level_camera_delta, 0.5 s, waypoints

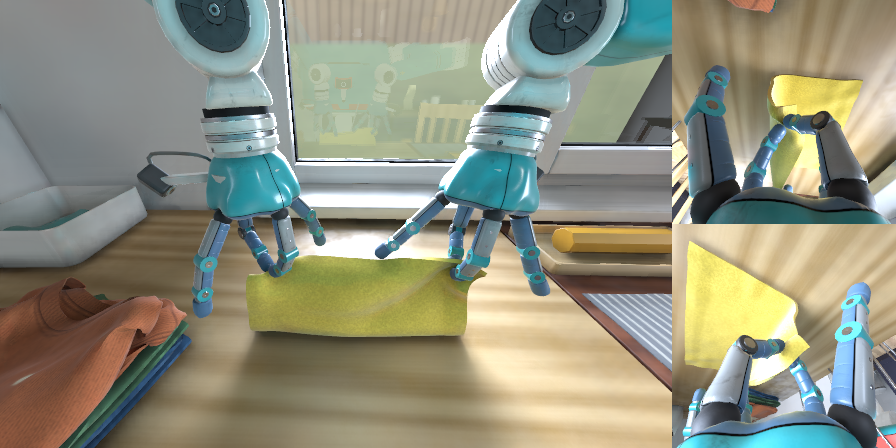R 133 177 203, -15 97 -18, -22 -21 -95, 0, tips 0 -8 120, 83 0 119, 0 6 119, -83 0 119. L -72 177 209, 6 100 -7, -75 9 66, 1, tips 0 8 120, 75 0 122, 0 -6 119, -75 0 121. Base. Head 0 30. Camera 273, 0 50 87, 100 0 0

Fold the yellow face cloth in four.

R501508532493500499500t500513492i502500498m500482487r498500498 L501508530500496501499t500489493i500500500m500516489r500500500 B500500500 E500500
